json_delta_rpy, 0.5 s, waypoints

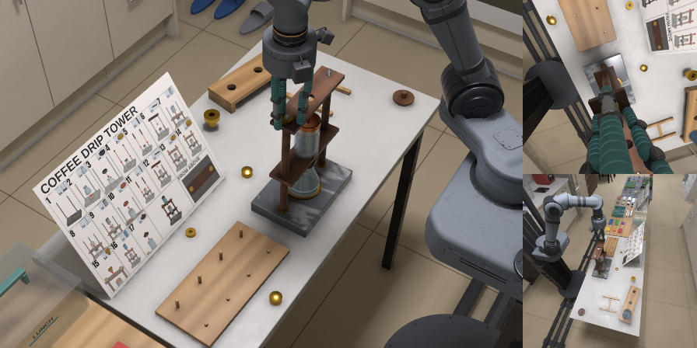R 489 129 326, 0 0 -100, 92 39 0, 40. Base. Camera -72 1065 1369, 37 -56 -74, -83 -55 0

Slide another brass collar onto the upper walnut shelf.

{"arm": {"position": {"x": 0.6, "y": 2.3, "z": 21.8}, "rotation": {"roll": 0.0, "pitch": 0.1, "yaw": 0.0}}}
